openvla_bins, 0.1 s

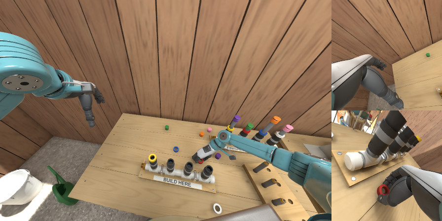R 214 305 679, 0 73 68, -98 12 -13, 30, tips 15 24 124, 21 69 125, 4 68 125. L -239 1 384, 0 73 68, 17 67 -72, 96, tips 15 12 123, 21 -106 124, 4 -106 125. Base. Camera 701, 0 -73 -68

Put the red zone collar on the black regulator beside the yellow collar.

128 128 128 128 128 128 37 128 128 128 128 126 128 128 127 128 128 128 128 128 128 128 255 128 128 128 128 128 128 128 128 128 128 128 128
